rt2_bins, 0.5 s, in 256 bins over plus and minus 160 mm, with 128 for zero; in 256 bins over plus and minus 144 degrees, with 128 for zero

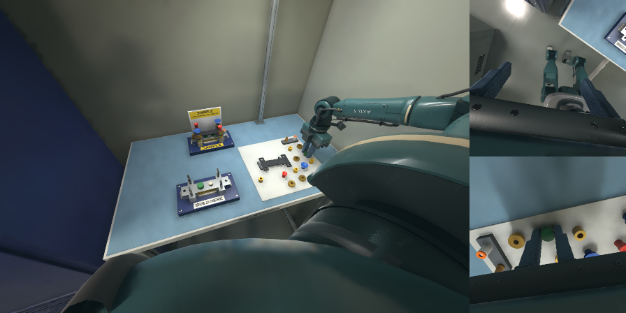R 317 -570 14, 0 0 -100, -95 30 0, 22. L 300 217 337, 0 0 -100, 0 -100 0, 110. Base. Head -34 46. Camera 96 -46 478, 58 -40 -71, -57 -82 0

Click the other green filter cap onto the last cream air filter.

0 128 128 139 128 128 128 255 128 128 128 128 128 128 0 128 128 128 128 128
